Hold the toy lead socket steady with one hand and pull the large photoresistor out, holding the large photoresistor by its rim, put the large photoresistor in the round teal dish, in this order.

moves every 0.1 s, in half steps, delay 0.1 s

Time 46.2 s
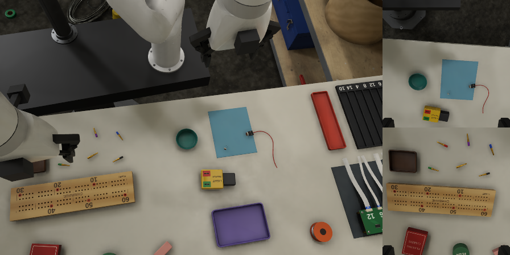C568 R442638288500600500597500522089e356590349 L529629342500600500597500522089e456595412

hold
R509504503502504498500 L504506497500504500500
R519508507501510494500 L508514497500512500460
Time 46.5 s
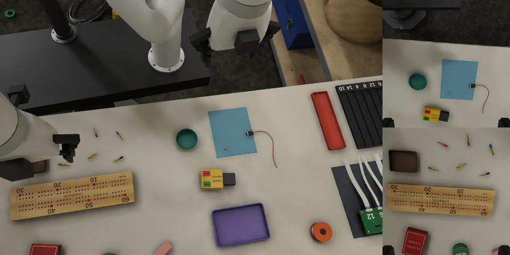C568 R442638288501600500598499521089e356590349 L529629342500600500598500521089e456595412

R541518514504518489500 L517530491500524500460
R562524523507528483500 L526546488500538500460
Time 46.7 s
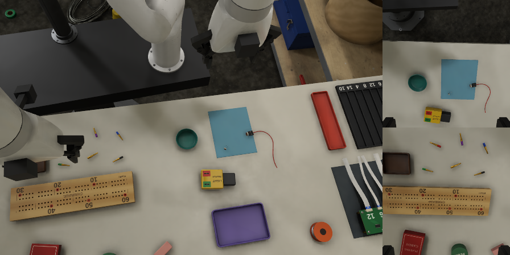C568 R446640290505600501599495515089e356590349 L531632341500600500599500513074e457594412

R579534526511536478500 L534560483500548500460
R583536530514540476460 L536562482500550500472
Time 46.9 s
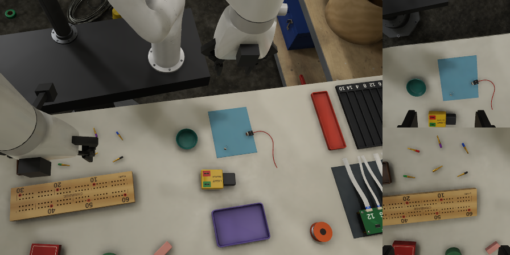C568 R455643293513599504599487501089e358591348 L535639339500600500600500495035e461593413

R587536529516542475460 L537562480500552498500
R587536527517542477460 L538564482498552500500
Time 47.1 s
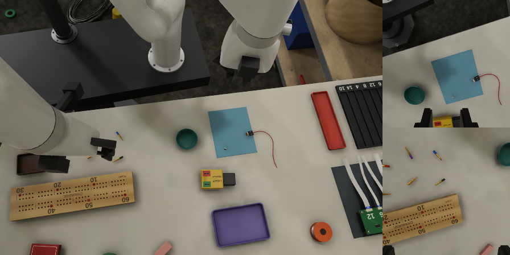C568 R464647296522597507597479485079e360592347 L539646337500600501597501476027e465591412

R587540529519540477460 L536562482498552498500
R587536529521538477460 L536562482500552498500
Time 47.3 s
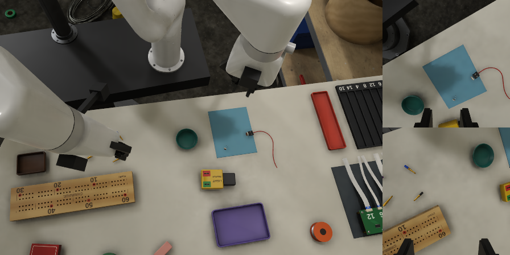C568 R474651299531595510591474469041e362593346 L543652335499600500590501457027e469589412

R587538529523538478479 L535562480500554498500
R587538529525538478500 L538564482498552500500
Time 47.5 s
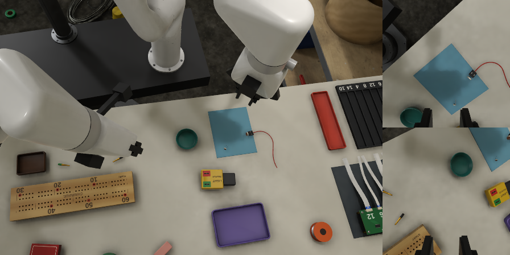C568 R483655302539591513584470454020e365595345 L547659333500600501580501440027e474587410

R588538531527538478500 L537566480498552500500
R587536527527536480500 L537572480498552498500
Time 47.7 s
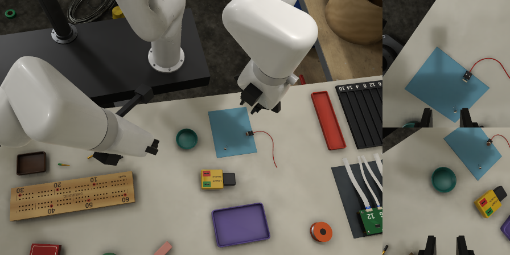C568 R492659305548586516574470439020e369597344 L551666331499600501567501425027e480586408

R589540529529534481500 L535580480498552498500
R587538529531534479500 L536584484498550498500
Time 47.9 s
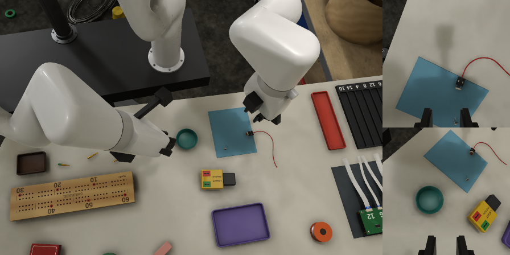C568 R502663308556581518564473428020e373601342 L554675329499600500551501414027e486585405

R589538529533534479500 L530576485500540498500
R587538529535532480500e551548492 L519552491500528498500
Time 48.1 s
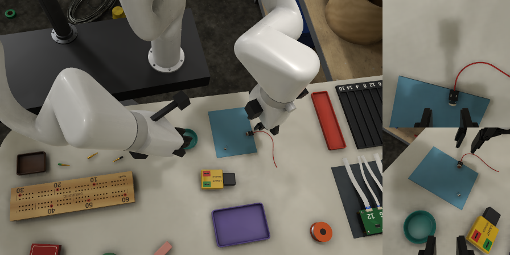C568 R511667311564574520552478417020e378605340 L558683327499600501537501407027e492584401

R588536531536530482500e553556492 L509526493498516498500
R583536528534528485500e551562490 L506510499
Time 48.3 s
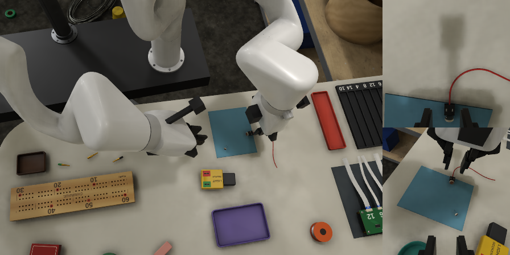C568 R521671315570567523542487410020e384611340 L559687327499600501530501405027e494584400

R568530522528522486500
R549522515521514489500
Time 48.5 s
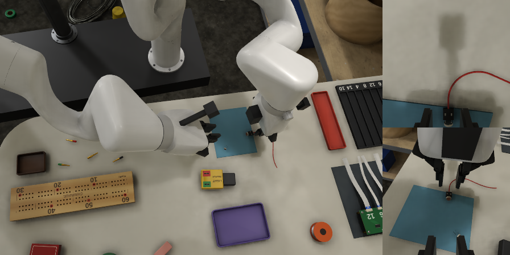C568 R528675317575562524533496406020e389617339 L559687326500600500530500405027e494584399

R528508508511508492500
R510504500504504497500 L500500500
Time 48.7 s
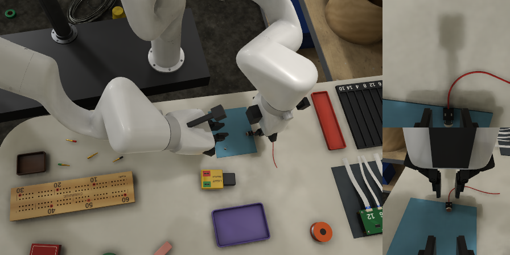C568 R532676318577558524530500405020e391620338 L559687326500600500530500405027e494584400

hold
hold
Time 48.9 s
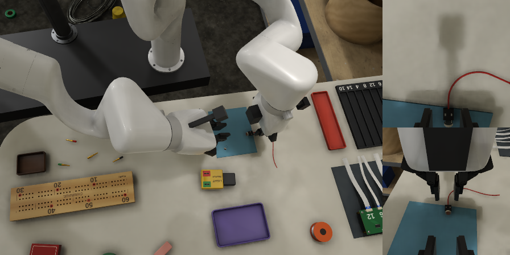C568 R532676318578558524530500405020e391620338 L559687326500600500530500405027e494584400

hold
L502502498
L502508498
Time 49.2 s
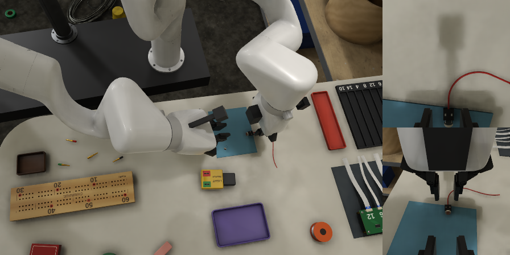C568 R532676318578558524530500405020e391620338 L559687326500600500530500405027e494584399

L502516498
L500520498
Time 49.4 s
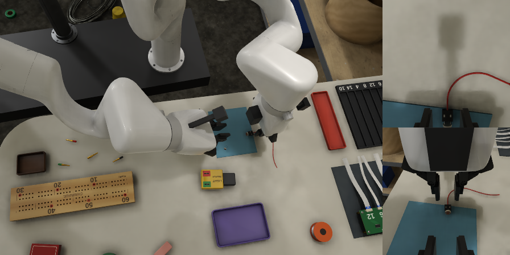C568 R532676318578558524530500405020e391620338 L560688326500600500530500405027e495584399

L500522498
L500522498
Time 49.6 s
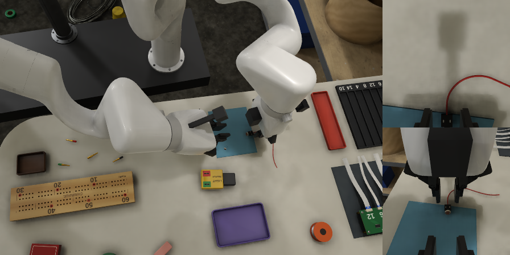C568 R532676318578558524530500405020e391620338 L560690326500600500530500405027e496584398

L500518500
L500510500
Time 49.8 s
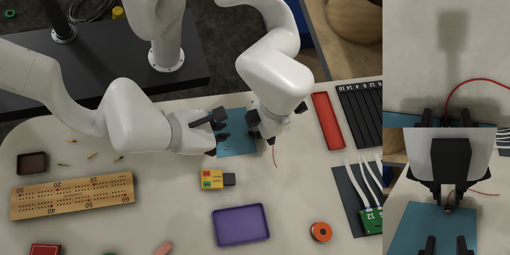C568 R532676318578558524530500405020e391620338 L560693326500600500530500405027e497584397

L500504500
hold
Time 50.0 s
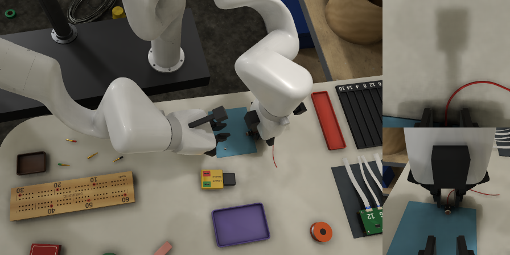C568 R532676318578558524530500405020e391620338 L560694326500600500530500405027e498585397

hold
L500500500500500500473
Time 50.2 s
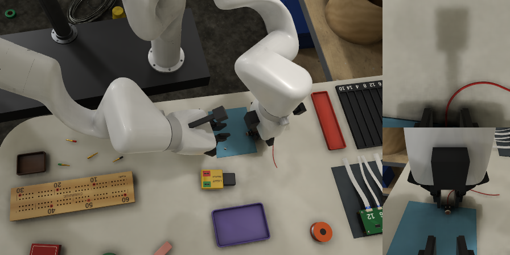C568 R532676318578558524530500405020e391620338 L560694326500600500530500405027e497585397

L500500500
hold
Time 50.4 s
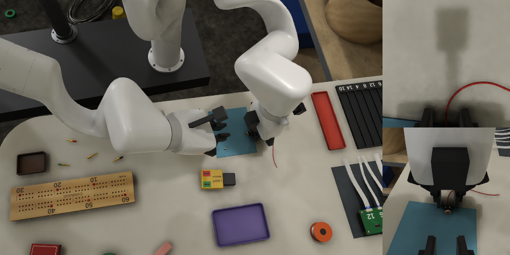C568 R532676318578558524530500405020e391620338 L560694326500600500530500405022e497585397

hold
hold
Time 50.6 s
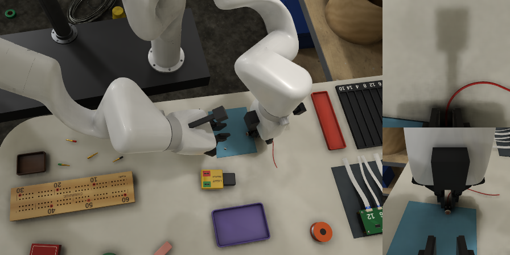C568 R532676318578558524530500405020e391620338 L560694326500600500530500405013e498585397

hold
L500496500
L498492498499500504500
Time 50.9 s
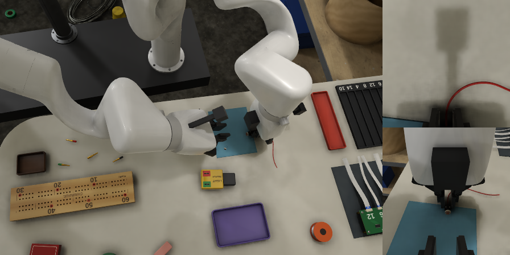C568 R532676318578558524530500405020e391620338 L560694326500600500530500405013e497585397

L493488497496500511500
L490490498493500519500
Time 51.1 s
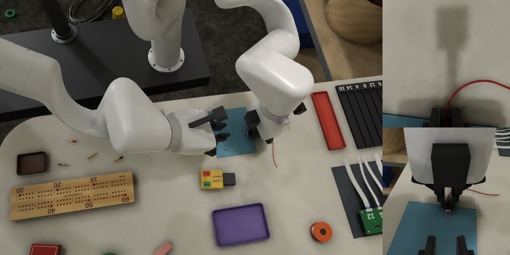C568 R532676318578558524530500405020e391620338 L559692325496600499530500405013e497584397

R504504501 L485490496492500530500
R510510502 L483492495489500534500
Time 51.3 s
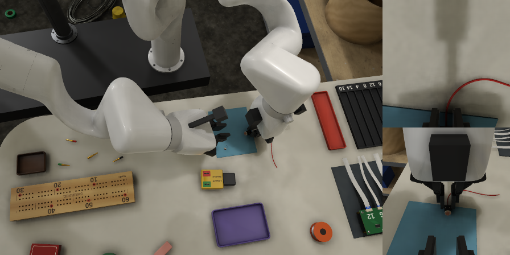C568 R532676318578558524530500405020e391621338 L557691325487599496530500405013e499585397

R517522505 L481492495489500536500
R521526505 L481492495489500536500
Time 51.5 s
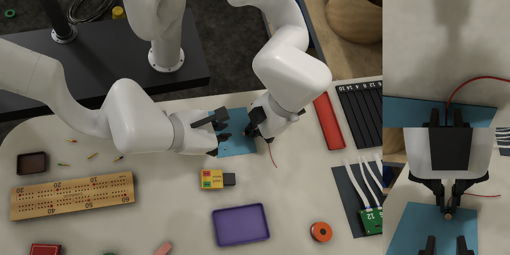C568 R534678319578558524530500405020e393623339 L555690325474596492530500405013e501585396

R527532504 L485494492489500534500
R525530506 L487496496490500528500
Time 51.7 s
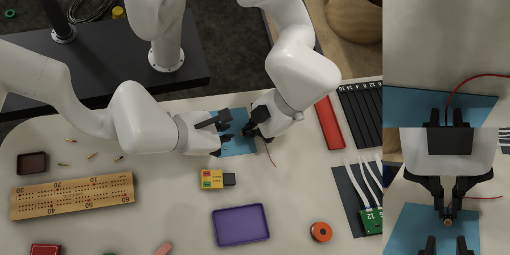C568 R537682319578558524530500405020e395627339 L553690324462592488530500405013e505585394

R519522505 L491496497495500517500
R512512502500500498500
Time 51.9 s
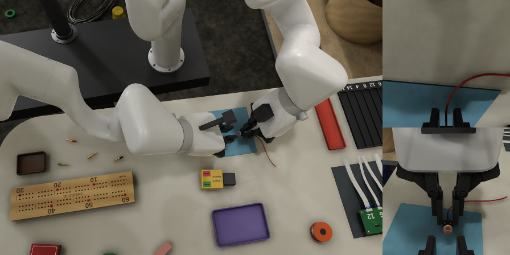C568 R539684320577558524530500405020e397631339 L552689323456589486530500404013e507586394

L500500500
hold
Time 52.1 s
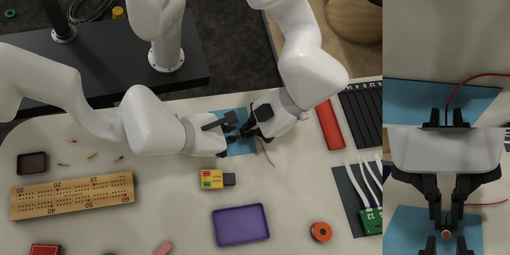C568 R540685320578558524530500405020e398632339 L552689323456588486530500405013e507586394

R500498502
hold
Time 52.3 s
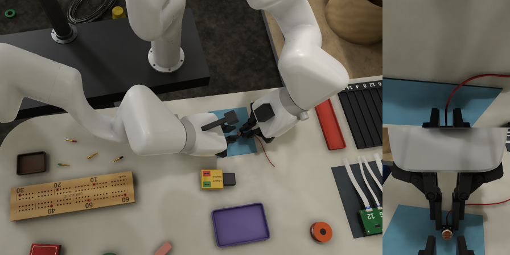C568 R540685320578558524530500405020e398632339 L552689323456588486530500405013e507586394

hold
R502500500
hold
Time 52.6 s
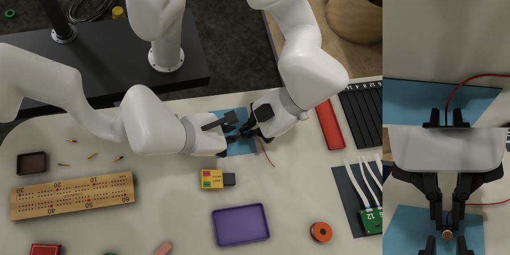C568 R540685320578558524530500405020e398632340 L552689323456589486530500405013e507586394

R506506501
R510510502502500498500
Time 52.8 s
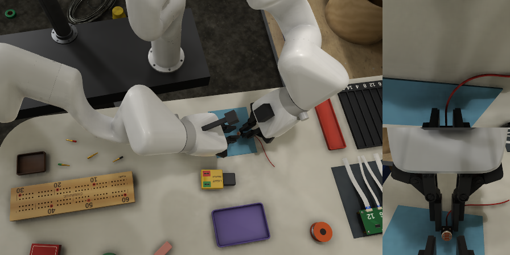C568 R540685320578558524530500405020e398633340 L552689323456589486530500405013e507586394

R513514504
R513510504
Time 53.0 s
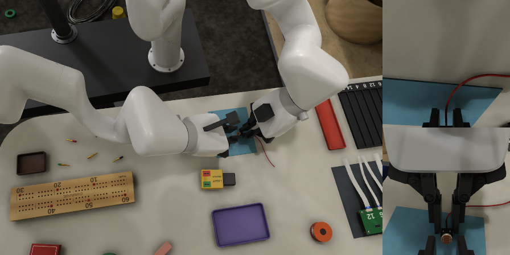C568 R542687320578557525530500405020e399636340 L552689323456589486530500405013e507586394

hold
R504504501
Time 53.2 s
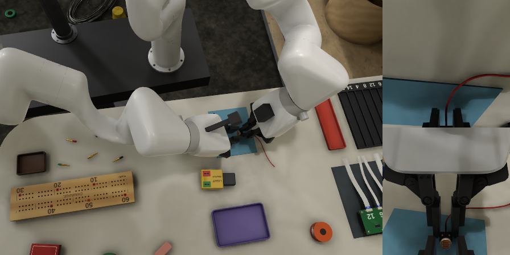C568 R543688321578557525530500405020e400637340 L552689323456589486530500405013e507586394

R502500498
hold
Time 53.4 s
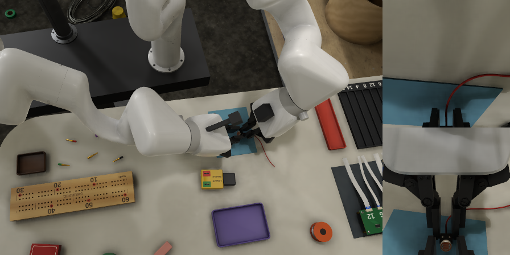C568 R543688320578557525530500405020e400638340 L552689323456589486530500405013e507586394

hold
R500498500500500500480
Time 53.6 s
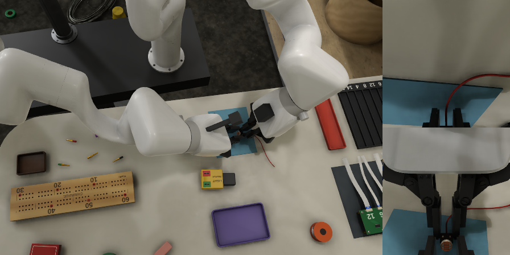C568 R543688321578557525530500405020e400638340 L552689323456589486530500405013e507586394

hold
hold
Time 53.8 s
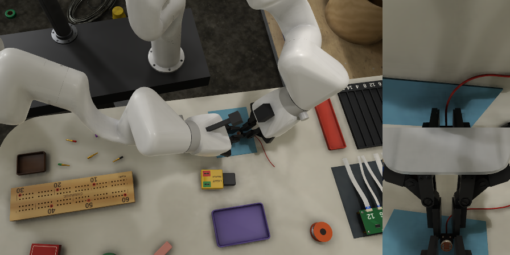C568 R543688321578557525530500405010e400638340 L552689323456589486530500405013e507586394

hold
hold
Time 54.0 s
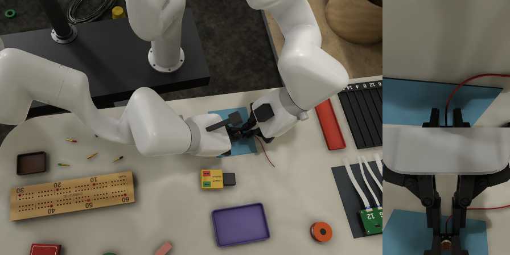C568 R543688321578557525530500405010e400638340 L552689323456589486530500405013e507586394

hold
R498498498
R494496499
R489490496
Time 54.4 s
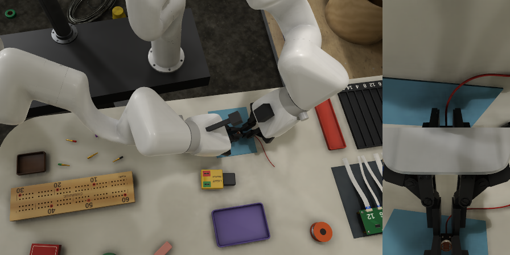C568 R542687320578557525530500405010e400637340 L552689323455588486530500404013e507586393

R485486494 L502500502500498500500
R487486494
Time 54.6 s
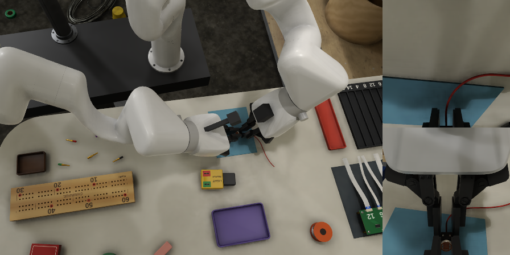C568 R541686320578557525530500405010e398634340 L552689323455588486530500405013e507586394

R491492497
R496500501
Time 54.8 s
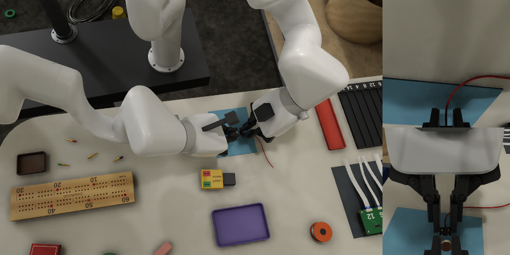C568 R540685320578557525530500405010e398633339 L552689324455588486530500405013e507586394

hold
R500498498
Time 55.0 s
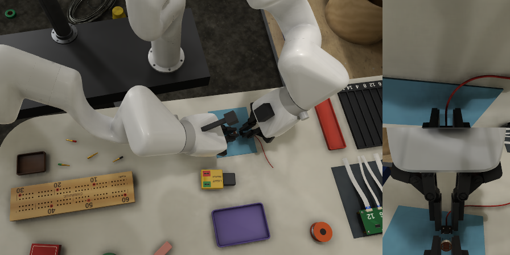C568 R540685320578557525530500405010e397633339 L552689324455588486530500405013e507586394

hold
R498500500
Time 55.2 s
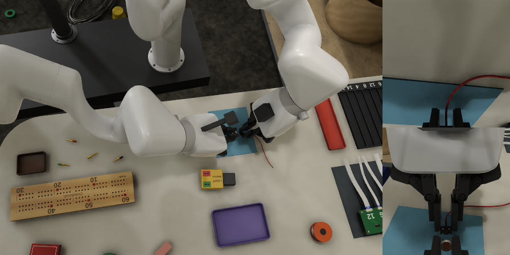C568 R540685319578557525530500405010e397633339 L552689324455588486530500405013e507586394

R492500501499500504500
R484496500497502509500
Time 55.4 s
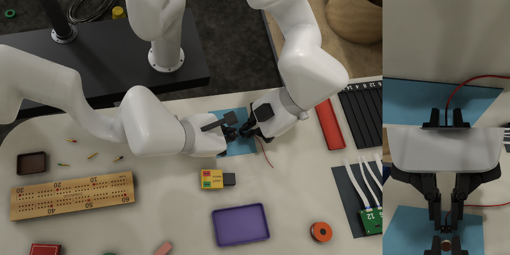C568 R539685320578558525530500405010e397632339 L552689324455588486530500405013e507586394

R468492501495502517500 L504500499501500496500
R454494501494502525500 L506502501502500490500
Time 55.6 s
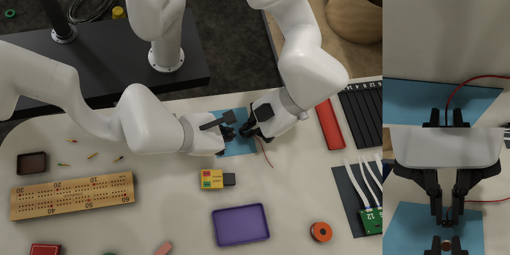C568 R536684320575562523529500404010e396627340 L552689324456589486530500405013e507586394

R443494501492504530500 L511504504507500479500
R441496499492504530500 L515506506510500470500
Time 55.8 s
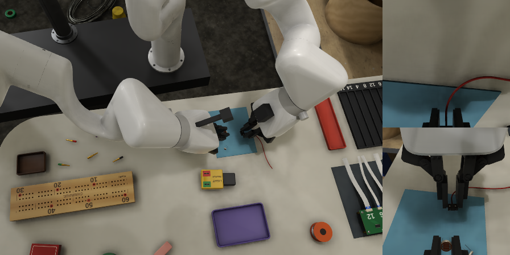C568 R530684320568570520528501404010e393621343 L554690324462592488531500405013e505585394

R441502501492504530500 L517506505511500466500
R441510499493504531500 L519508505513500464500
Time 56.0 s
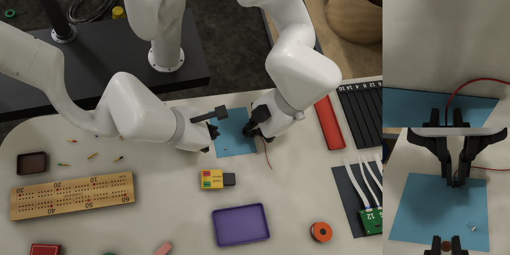C568 R524684320561578517526501403010e391617346 L556690325474596492531500405013e502585396

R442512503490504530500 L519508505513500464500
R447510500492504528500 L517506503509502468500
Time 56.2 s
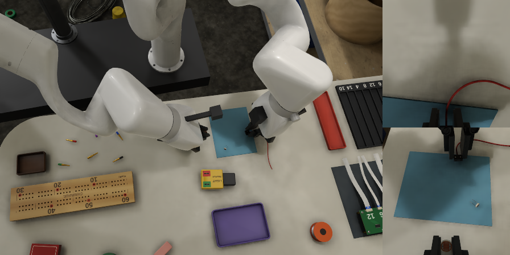C568 R517685320552584513524500403010e389613348 L558691325487599496531500405013e499585397

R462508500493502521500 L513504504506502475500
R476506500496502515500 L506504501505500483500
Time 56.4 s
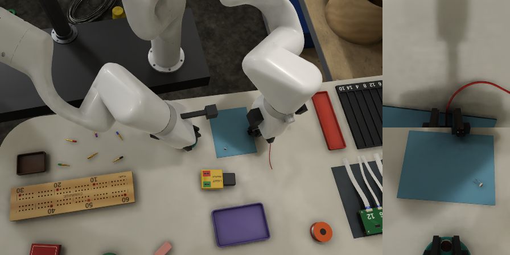C568 R513686320545589511523500403010e389611350 L559692325496600499530500405013e497584398

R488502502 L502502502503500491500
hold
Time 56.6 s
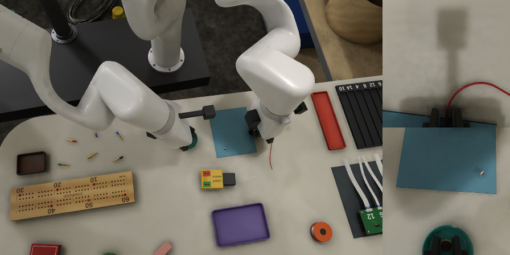C568 R511686320543590510522500403010e388611351 L560692326500600500530500405013e497584398

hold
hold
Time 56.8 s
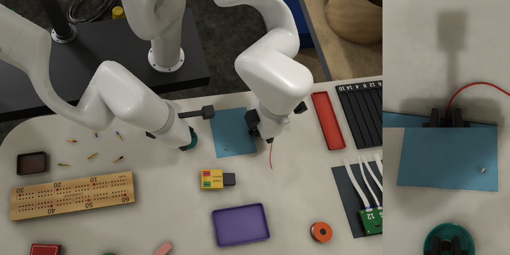C568 R511686320543590510522500403010e388611350 L559692326500600500530500405013e497584398

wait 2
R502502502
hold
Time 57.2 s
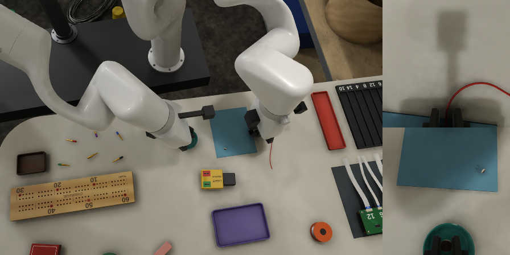C568 R511686320543590510522500403010e388611350 L559692326500600500530500405013e497584398

hold
hold
